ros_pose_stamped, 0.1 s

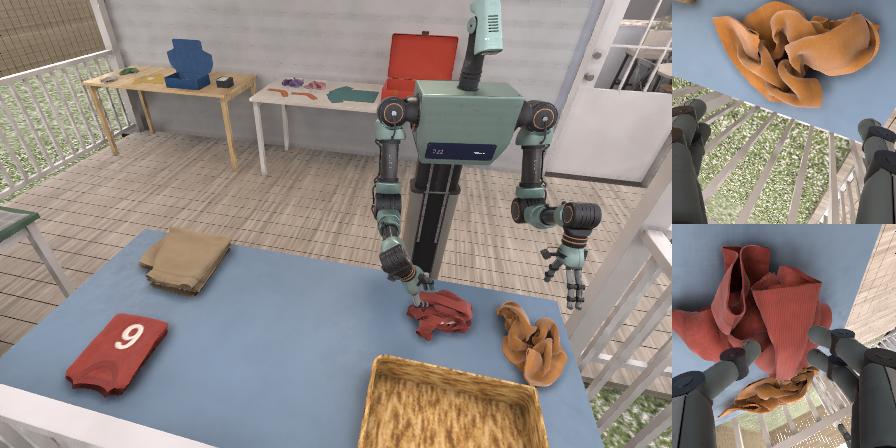R 459 -104 880, -20 54 -82, -90 24 38, 41, tips 0 -29 145, 12 29 147, -12 28 147. L 508 263 982, 27 0 -96, -96 0 -27, 126, tips 0 75 145, 12 -74 146, -12 -74 147. Base. Camera 1283 -362 1761, -80 -4 -59, -6 100 1
right_pose: {position: {x: 0.4588, y: -0.1040, z: 0.8798}, orientation: {x: -0.544, y: 0.783, z: 0.292, w: 0.074}}
right_gripper: {position: 0.0405}
right_thumb: {thumb_x: 0.0000, thumb_y: -0.0293, thumb_z: 0.1453}
right_index: {index_x: 0.0115, index_y: 0.0287, index_z: 0.1468}
right_middle: {middle_x: -0.0115, middle_y: 0.0280, middle_z: 0.1470}
left_pose: {position: {x: 0.5083, y: 0.2634, z: 0.9818}, orientation: {x: -0.702, y: 0.699, z: -0.098, w: 0.099}}
left_gripper: {position: 0.1261}
left_thumb: {thumb_x: 0.0000, thumb_y: 0.0753, thumb_z: 0.1453}
left_index: {index_x: 0.0115, index_y: -0.0742, index_z: 0.1463}
left_middle: {middle_x: -0.0115, middle_y: -0.0740, middle_z: 0.1466}
base: {forward: 0.0000, left: 0.0000, turn_left: 0.000}

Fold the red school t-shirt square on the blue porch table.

right_pose: {position: {x: 0.4538, y: -0.1018, z: 0.8579}, orientation: {x: -0.543, y: 0.784, z: 0.295, w: 0.066}}
right_gripper: {position: 0.0410}
right_thumb: {thumb_x: 0.0000, thumb_y: -0.0298, thumb_z: 0.1461}
right_index: {index_x: 0.0115, index_y: 0.0288, index_z: 0.1468}
right_middle: {middle_x: -0.0115, middle_y: 0.0281, middle_z: 0.1470}
left_pose: {position: {x: 0.5074, y: 0.2632, z: 0.9822}, orientation: {x: -0.702, y: 0.699, z: -0.098, w: 0.099}}
left_thumb: {thumb_x: 0.0000, thumb_y: 0.0748, thumb_z: 0.1451}
left_index: {index_x: 0.0115, index_y: -0.0744, index_z: 0.1463}
left_middle: {middle_x: -0.0115, middle_y: -0.0735, middle_z: 0.1464}
base: {forward: -0.0001, left: 0.0002, turn_left: 0.001}
